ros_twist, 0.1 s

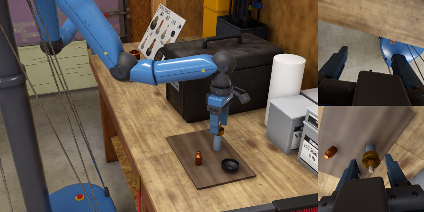R 514 -485 102, 0 0 -100, 81 58 0, 58. L 281 422 122, 1 1 -100, 0 -100 -1, 94. Base. Camera -49 -1381 728, 32 82 -47, 93 -37 -1

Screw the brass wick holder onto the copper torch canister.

right_twist: {linear: {x: 0.000, y: 0.000, z: -0.039}, angular: {x: 0.00, y: 0.00, z: 0.00}}
right_gripper: {position: 0.058}
left_twist: {linear: {x: 0.000, y: 0.000, z: 0.000}, angular: {x: 0.00, y: 0.00, z: 0.00}}
left_gripper: {position: 0.094}
cmd_vel: {linear: {x: 0.000, y: 0.000}, angular: {z: 0.00}}
